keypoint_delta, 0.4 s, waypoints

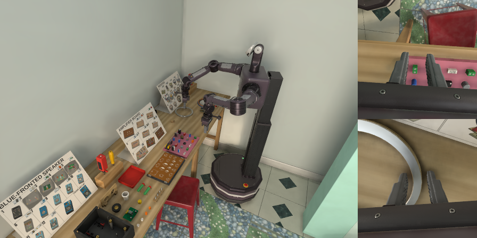R 87 1143 1894, 0 100 0, 8 0 100, 30. L 239 1034 1358, 0 100 0, -46 1 -89, 26. Base. Camera 1964, 2 57 82, 100 -3 0

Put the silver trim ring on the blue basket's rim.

R500500500502501528498501472 L500500499500500502500500502 B500500500
